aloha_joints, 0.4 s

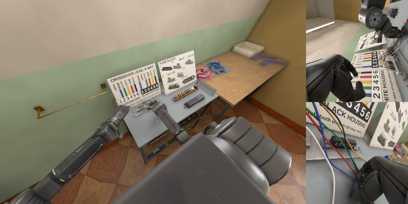R joints 4 12 1 87 -19 -70 58, 482 -360 0, 0 0 -100, 58 -82 0, 2, tips 15 29 91, 15 50 92, 5 37 63, -8 34 55, -18 33 50. L joints 41 21 -76 95 -17 -21 27, 525 -106 173, 72 -29 -63, -9 86 -50, 6, tips 15 -26 90, 15 -53 92, 5 -37 62, -8 -34 56, -18 -33 49. Torso joints 834. Base. Head -34 50. Camera 117 -44 699, 53 -36 -77, -56 -83 0
[0.724, 0.375, -1.323, 1.660, -0.299, -0.364, 0.473, 0.08, 0.015, -0.026, 0.090, 0.015, -0.053, 0.092, 0.005, -0.037, 0.062, -0.008, -0.034, 0.056, -0.018, -0.033, 0.049, 0.074, 0.205, 0.020, 1.526, -0.336, -1.226, 1.013, 0.03, 0.015, 0.029, 0.091, 0.015, 0.050, 0.092, 0.005, 0.037, 0.063, -0.008, 0.034, 0.055, -0.018, 0.033, 0.050, 0.834, 0.000, 0.000, 0.000, -0.594, 0.873]

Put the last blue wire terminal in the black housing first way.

[0.724, 0.375, -1.323, 1.660, -0.299, -0.364, 0.473, 0.08, 0.015, -0.026, 0.091, 0.015, -0.053, 0.092, 0.005, -0.037, 0.062, -0.008, -0.034, 0.056, -0.018, -0.034, 0.049, 0.079, 0.205, 0.020, 1.506, -0.338, -1.211, 1.018, 0.03, 0.015, 0.028, 0.091, 0.015, 0.050, 0.092, 0.005, 0.037, 0.063, -0.008, 0.034, 0.055, -0.018, 0.033, 0.049, 0.834, 0.000, 0.000, 0.000, -0.592, 0.873]
